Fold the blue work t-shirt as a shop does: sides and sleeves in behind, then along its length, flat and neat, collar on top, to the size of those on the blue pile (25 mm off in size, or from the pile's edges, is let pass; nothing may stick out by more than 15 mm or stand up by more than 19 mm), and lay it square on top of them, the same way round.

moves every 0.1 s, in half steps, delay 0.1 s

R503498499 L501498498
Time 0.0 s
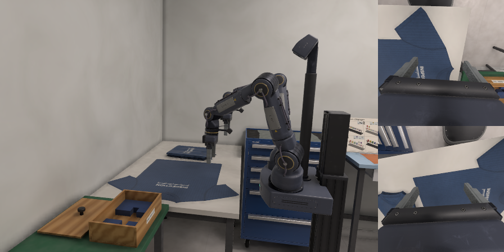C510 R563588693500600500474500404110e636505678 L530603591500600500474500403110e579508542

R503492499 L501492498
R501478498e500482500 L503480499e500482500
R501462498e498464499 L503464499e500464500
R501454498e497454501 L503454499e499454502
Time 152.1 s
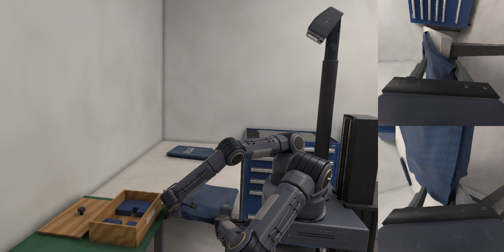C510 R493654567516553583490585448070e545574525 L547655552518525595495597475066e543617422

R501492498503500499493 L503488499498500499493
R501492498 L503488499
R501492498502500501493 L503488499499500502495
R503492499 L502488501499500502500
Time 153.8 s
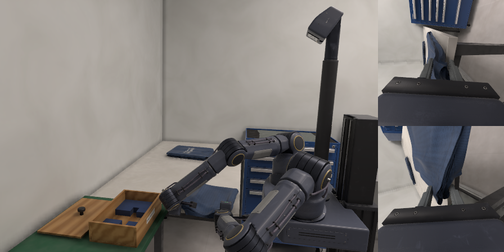C510 R493650565517549586491587452035e545574524 L546650550519527594495596474031e540611421

R502500504502500501495 L502500501500500500495
R501502505 L502502504
R503502506501500498497 L502504504500500500497
R503502506 L502504504
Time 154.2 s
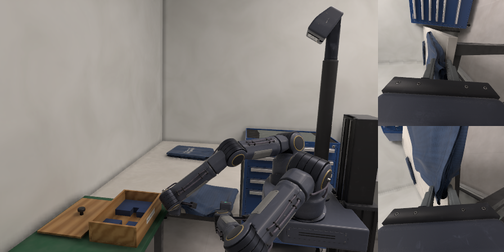C510 R493650565517548586490588453027e545574524 L546650550519527594495596474023e540611421

R504502505503500499500 L502504504
R502502504502500501500
hold
hold
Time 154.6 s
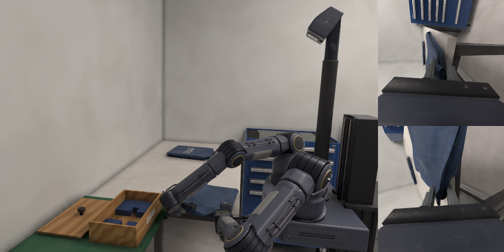C510 R493651566517547587491588454028e545576525 L546651551519527594495596474023e540612421

hold
R503498502500500500490 L502498501499500502490
R503498502500500500490
R502498501500500500490
hold
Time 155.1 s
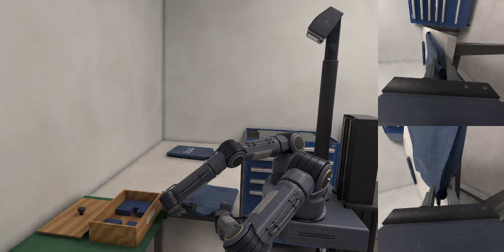C510 R493651566517547587491588454021e545576525 L546651551519527594495596473021e540611421

R502498501500500500496
hold
R503498502499500502493 L502500501500500500493
R503498502499500502493 L502500501500500500493
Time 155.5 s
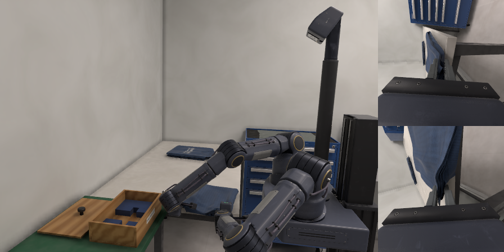C510 R493651566517547587491588454008e545576525 L546651551519527594495596473010e540611421

L502500501500500500495
R502500501 L502498501500500500495
L502498501500500500495
hold
hold
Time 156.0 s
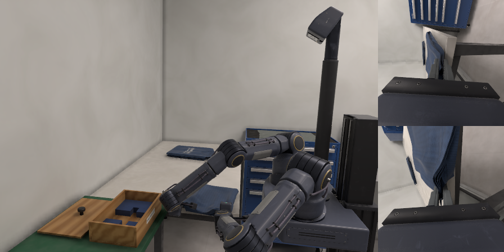C510 R493651566517547587491588454008e545575525 L546651551519527594495596473009e540611421

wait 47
R502496501 L502496501497500501500
R502492501 L502492501494500503500
R502488501 L502488504491500504500
R503484502 L503484502488500505500
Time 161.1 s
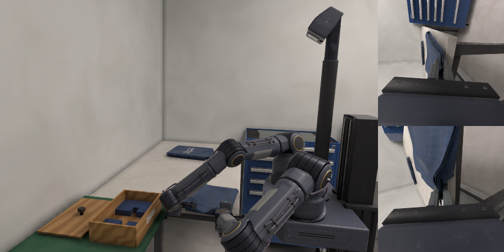C510 R493650566517547587491588454008e545575525 L546650550519530594494595471009e538609421

R503480502500500500500 L502480501486500504500
R501474503 L502474501484500504500
R501468503 L502470504480500507500
R502462504497500501500 L502464504477500508500
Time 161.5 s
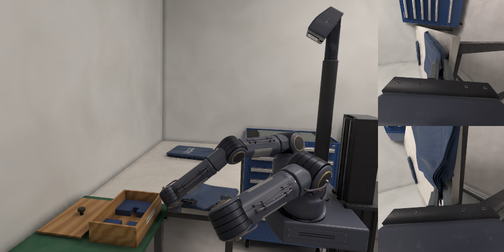C510 R493646566517547587491588454008e546572524 L546646551517540590491592461009e529594426

R503456502489500503500 L503458502477500508500
R503450502483500506500 L503452502477500508500
R503446502477500508500 L502446504477500508500
R503446502477500508500 L502446504477500508500
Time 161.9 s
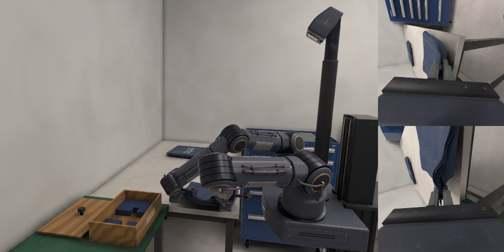C510 R493637567515555582489584446008e547560524 L546637551515554583487584447009e521565438

R503446502477500508500 L502446504477500508500
R502446504478500506500 L503446502477500508500
R502444504478500506500 L503446502475500507500
R502446501478502506500 L502448501476500505500
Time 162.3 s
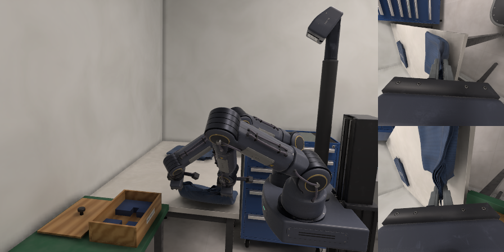C510 R493626567513568572485573434008e550543528 L547626551512567573483574435009e526536452

R502444501477502508500 L501444503478500506500
R502446501477500508500 L501444503477502508500
R502444501477500508500 L503444502477502508500
R503444502480500507500 L503446502477500508500e581432528
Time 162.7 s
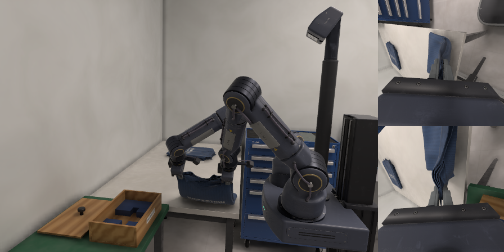C510 R493615567509579561482561423008e554529535 L546615552509578561480562424009e541513462

R503444502480500507500 L502446501477500508500e576444521
R503444499478500506500 L500446500478500506500e571454518
R502442501478500506500 L502442501478500506500
R502444501478500506500 L502444501478500506500
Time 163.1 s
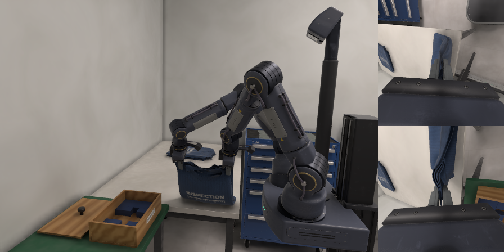C510 R493603567505588548480548415008e560518543 L546604552506587549478549416009e557501467

R501444498480500507500 L503444499479500509500
R500444500481500505500 L501446498480500507500
R502446501481500505500 L501446498480500507500
R502450501481502505500 L501450498481500505500
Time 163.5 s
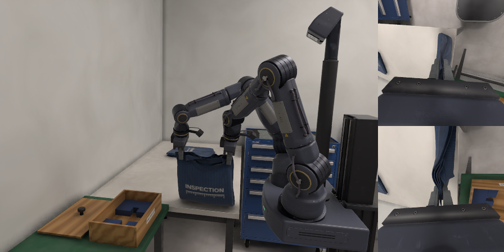C510 R493592567502594535478534409008e565510551 L546592551501593536476535409009e568496468

R503456499484500504500 L503456499483500506500
R502460497485500505500 L503460499485500505500
R501466498488500505500 L503466499486500504500
R501470498491500504500 L501472498489500503500
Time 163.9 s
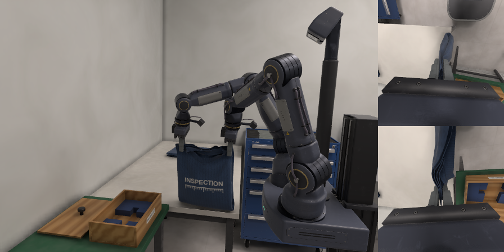C510 R493583567498597524477523405008e569506558 L547583551498597525475524406009e572494469

R503476499492500502500 L501478498491500504500
R503480499495500501500 L503482499494500503500
R503488499 L503488499
R501494498497500501500
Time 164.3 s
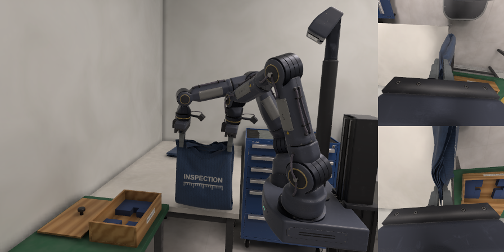C510 R493579567497598519477518404008e572504561 L547579551496598520475518405009e573494471

hold
hold
hold
hold
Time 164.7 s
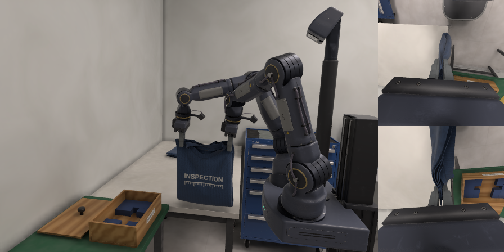C510 R493579567497598518477517404008e572504561 L546579551496598520475518405009e573494470

hold
R502498497
hold
hold
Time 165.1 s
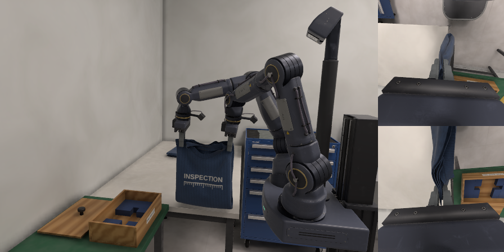C510 R493579566497598518477517404008e572504561 L546579551496598520475518405009e573494470

hold
hold
hold
hold
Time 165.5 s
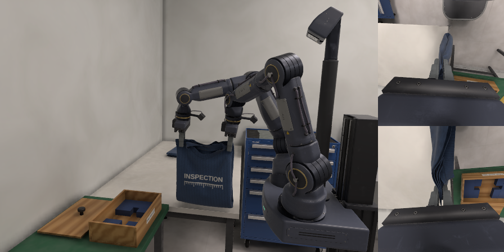C510 R493579566497598518477517404008e572504561 L546579551496598520475518405009e573494470

hold
R503496502500502500500 L502496497497504501500
R504494505497506501500 L501492494496506500500
R505490507496508502500 L500490493495508501500
